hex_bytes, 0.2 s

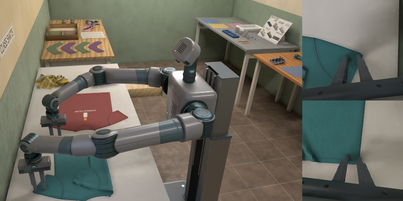R -501 1011 1297, 0 100 0, -97 0 -24, 26. L -477 1011 944, 0 100 0, -97 0 -24, 25. Base. Camera 1805, 2 49 87, 100 -4 0

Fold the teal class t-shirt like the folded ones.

8007FF8058027F3800CC98008008008088027FFCDD800800800
